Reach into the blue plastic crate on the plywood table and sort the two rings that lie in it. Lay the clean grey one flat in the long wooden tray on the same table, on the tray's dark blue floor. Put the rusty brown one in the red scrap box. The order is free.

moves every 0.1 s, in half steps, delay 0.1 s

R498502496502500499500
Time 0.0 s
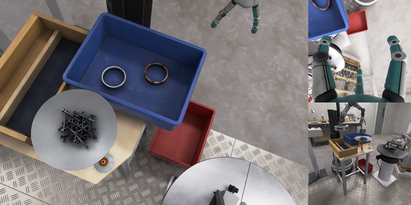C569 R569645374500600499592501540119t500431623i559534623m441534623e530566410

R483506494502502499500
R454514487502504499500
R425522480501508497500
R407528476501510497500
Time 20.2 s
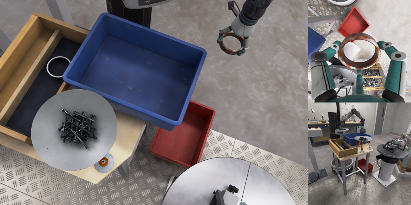C569 R583688380500600499599500489081t500452623i540523623m460523623e544597406

R498542496i467483491m533483491e507544505
R499540498i467483491m533483491e506542506
R499540498i467483491m533483491e506542506
R499538498i467483491m533483491e506542506
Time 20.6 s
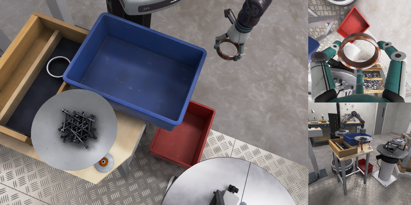C569 R583695380500600499599500489081t500452623i540523623m460523623e544604406

R498538496i467483491m533483491e505542504
R498538496i467483491m533483491e505542504
R499544498i467483491m533483491e506544503
R499544498i467483491m533483491e507544505
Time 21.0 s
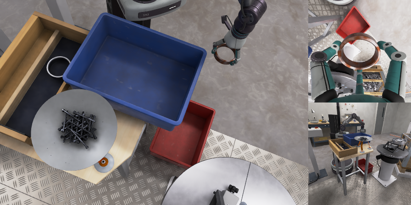C569 R583704380500600499599500489081t500452623i540523623m460523623e544612406

R499542498i467483491m533483491e505544504
R496540497i467483491m533483491e503544505
R499542498i467483491m533484491e505546504
R499542498i467483491m533484491e506546503
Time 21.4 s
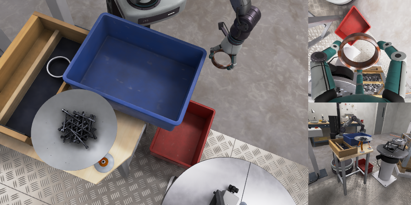C569 R583713380500600499599500489081t500452623i540523623m460523623e544621407

R499542498i467483491m533484491e505544504
R499544498i467483491m533484491e506546503
R499544498i467483491m533484491e506546503
R499542498i467483491m533484491e505544504
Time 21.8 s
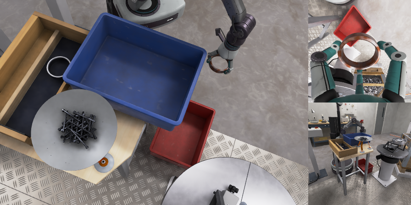C569 R583723380500600499599500489081t500452623i540523623m460523623e544633407

R498542496i467483491m533484491e505544504
R498542496i467483491m533484491e505544504
R499544498i467483491m533484491e506544503
R499542498i467483491m533484491e505542504
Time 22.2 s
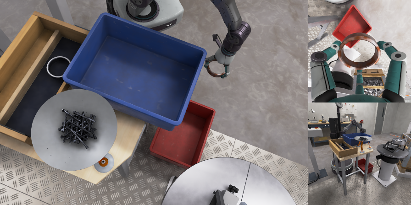C569 R583732380500600499599500489081t500452623i540523623m460523623e544642406

R499538498i467483491m533484491e505542504
R499540498i467483491m533484491e505542504
R499538498i467483491m533484491e505542504
R497542499i467483491m533484491e505544504
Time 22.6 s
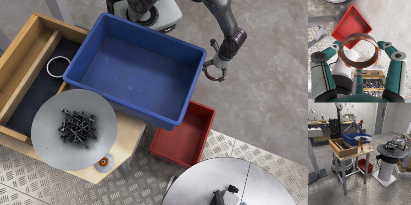C569 R583740380500600499599500489081t500452623i540523623m460523623e544648407

R499542498i467483491m533484491e505544504
R499544498i467483491m533484491e506544503
R499540498i467483491m533484491e505542504
R499542498i467483491m533484491e505544504
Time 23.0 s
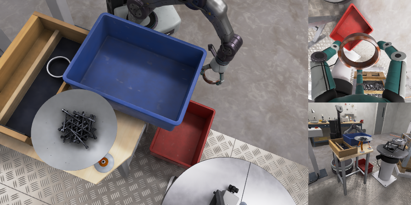C569 R583750380500600499599500489081t500452623i540523623m460523623e545659407

R499542498i467483491m533484491e505544504
R499540498i467483491m533484491e505542504
R499538498i467483491m533484491e505540504
R499538498i467483491m533484491e505540504
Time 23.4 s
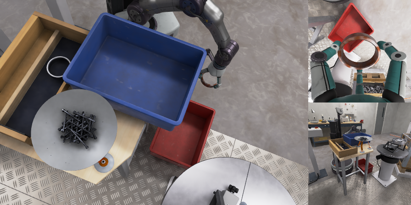C569 R583757380500600499599500489081t500452623i540523623m460523623e545666407

R499536498i467483491m533484491e503540505
R499530498i467483491m533484491e499538507
R499522498i467483491m533484491e501530506
R499514498i467483491m533484491e504520503
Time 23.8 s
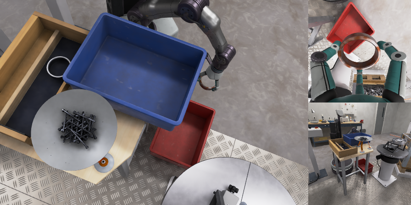C569 R583765380500600499599500489081t500452623i540523623m460523623e544674407

R499508498i467483491m533484491
Ri467483491m533484491
Ri467483491m533484491
Ri467483491m533484491
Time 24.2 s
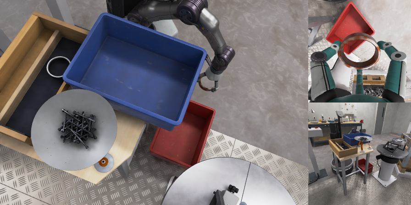C569 R583767380500600499599500489081t500452623i540523623m460523623e544676407

Ri467483491m533484491
Ri467483491m533484491
R499504498i467483491m533484491
R499510498i467483491m534484491e504512503
R497520499i467483491m534484491e502524504
R497532499i467483491m534485491e502534504
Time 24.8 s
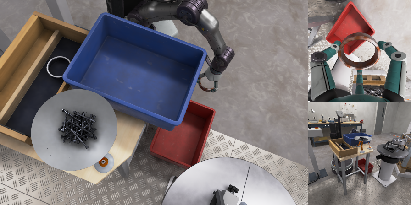C569 R583768380500600499599500489081t500452623i540523623m460523623e544677407

R499540498i467483491m534485491e504542503
R499550498i467483491m534485491e507548501
R499554498i467483491m534485491e507550501
R499552498i467484491m534485491e507548501
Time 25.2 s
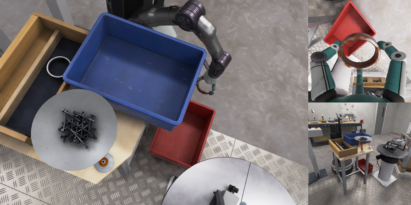C569 R583779380500600499599500489081t500452623i540523623m460523623e544688407

R500544500i467484491m534485491e504544503
R500540500i467484491m534485491e504542503
R499540498i467484491m534485491e504542503
R499540498i467484491m534485491e504542503
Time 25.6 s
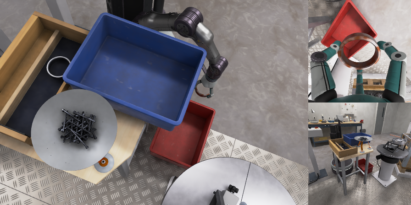C569 R583788380500600499599500489081t500452623i540523623m460523623e545697407

R499542498i467484491m534485491e504544503
R499540498i467484491m534485491e504544503
R499542498i467484491m534485491e504544503
R499544498i467484491m534485491e504544503
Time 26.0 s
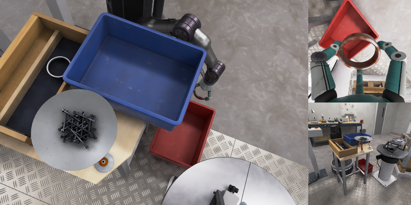C569 R583797380500600499599500489081t500452623i540523623m460523623e545706407

R500542500i467484491m534485491e504544503
R500540500i467484491m534485491e502542504
R499542498i467484491m534485491e504544503
R499542498i466484491m534485491e504544503
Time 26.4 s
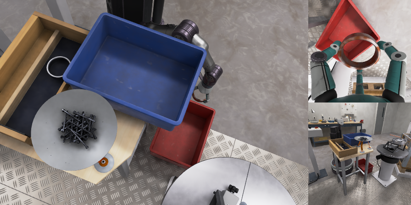C569 R583806380500600499599500489081t500452623i540523623m460523623e545715407

R499542498i466484491m534485491e504544503
R499542498i466484491m534485491e504542503
R499540498i466484491m534485491e504542503
R500538500i466484491m534485491e502540504
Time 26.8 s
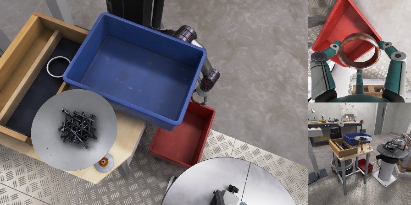C569 R583814380500600499599500489081t500452623i540523623m460523623e545721407

R500532500i466484491m534485491e500538504
R499524498i466484491m534485491e498532505
R499514498i466484491m534485491e500520504
Ri466484491m534485491
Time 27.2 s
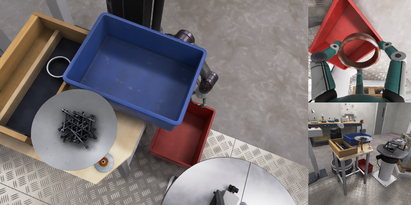C569 R583820380500600499599500489081t500452623i540523623m460523623e544730407

Ri466484491m534485491
Ri466484491m534485491
Ri466484491m534485491
Ri466484491m534485491
R495512496i466484491m534485491
R488532486i466484491m534485491
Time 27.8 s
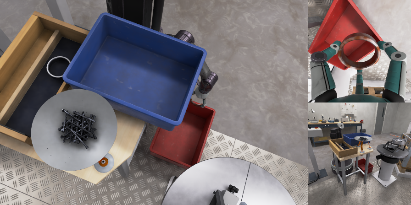C569 R583820380500600499599500489081t500452623i540523623m460523623e544730407

R480556477i466484491m534485491
R474576469i466484491m534485491
R469590464i466484491m534485491
R468596463i466484491m534486491
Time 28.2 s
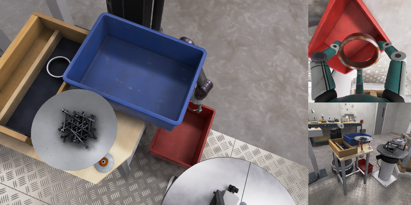C569 R578836374499600499599501489081t500452623i540523623m460523623e546738400

R470598466i466484491m534486491
R476602472i466484491m534486491
R484606479i466484491m534486491
R491608487i466484491m534486491
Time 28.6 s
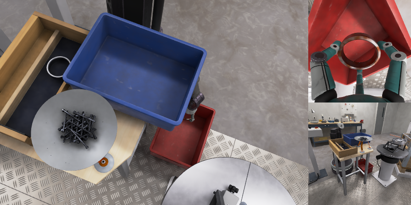C569 R573855369499600500599501489081t500452623i540523623m460523623e548749392

R494608494i466484491m534486491
R499608498i466484491m534486491
R500606500i466484491m534486491
R502602499i466484491m534486491
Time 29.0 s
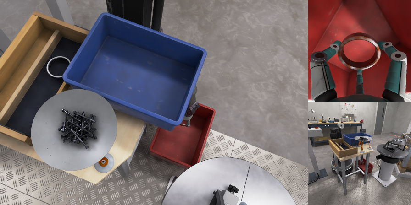C569 R572878367499600500599501489081t500452623i540523623m460523623e552768387

R502594499i466484491m534486491
R502582499i466484491m534486491
R500570500i466484491m534486491
R500558500i466484491m534486491
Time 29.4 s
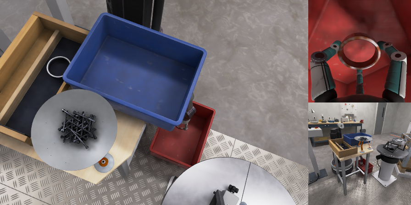C569 R572897367499600500599501489081t500452623i540523623m460523623e553788387

R500544500i466484491m534486491
R502530499i466484491m534486491
R502518499i466484491m534486491
R500508500i466484491m534486491
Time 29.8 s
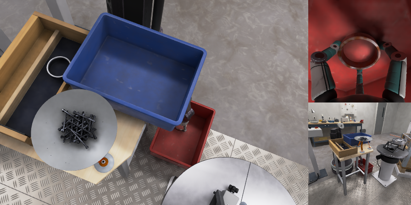C569 R572905367499600499599501489081t500452623i540523623m460523623e551798388

Ri466484491m534486491
Ri466484491m535486491
Ri466484491m535486491
R500504500t500511499i482492498m518493498
R500502500t500501500i500500501m500500501
R500500500t500498500i502501500m498501500
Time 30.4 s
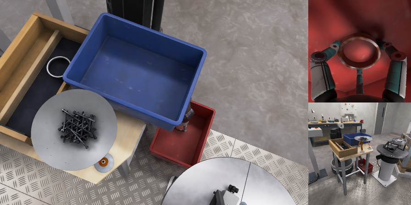C569 R572906367499600499599501489081t500451623i541523623m460523623e551800388

Rt500496500i503502500m497502500
Rt500491500i508505500m492505500
hold
Rt500496500i505503500
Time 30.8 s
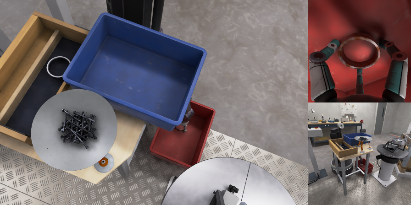C569 R572905367499600499599500489095t500444623i546527623m454527624e551799388

Rm498501500
Rt500501500
R502502504
hold
hold
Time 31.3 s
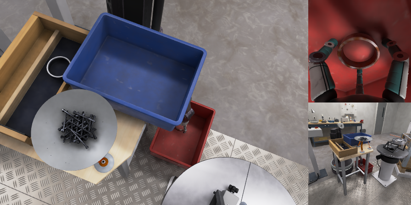C569 R572905368499600499599500489101t500443623i549529623m450529624e551799388

hold
R498486501
R498468501
R499444498
R499426498
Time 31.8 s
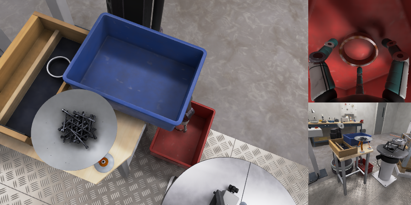C569 R572902368500600499599500489101t500443623i549529623m450529624e552795388

R500410500
R498400501
R497396499
R497396499
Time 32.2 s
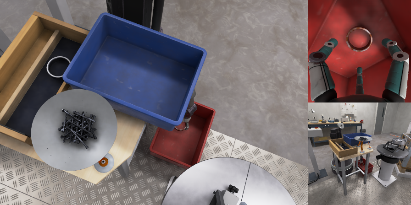C569 R572883368500600499599500489101t500443623i549529623m450529624e553775387

R500398500
R500404500
R499420498
R499440498
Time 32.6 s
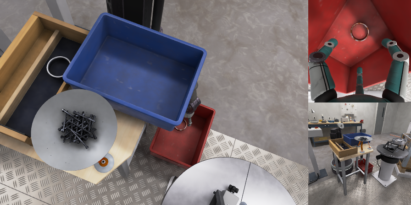C569 R572859367500600499599500489101t500443623i549529623m450529624e549753390

R499466498
hold
hold
R500504500
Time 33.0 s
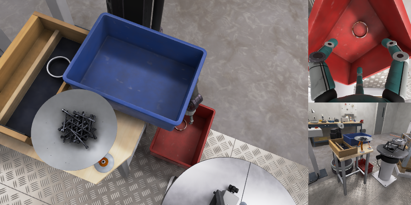C569 R572853367500600499599500489101t500443623i549529623m450529624e548749391

hold
hold
hold
hold
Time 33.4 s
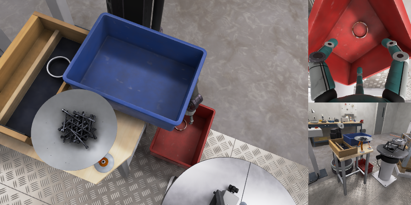C569 R572853367499600499599500489101t500443623i549529623m450529624e548749391

hold
hold
hold
hold
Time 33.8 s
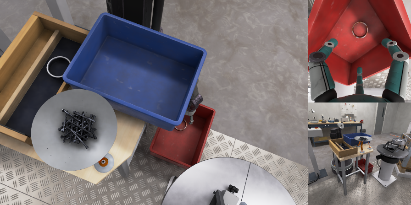C569 R572853367499600499599500489101t500443623i549529623m450529624e548749391

done
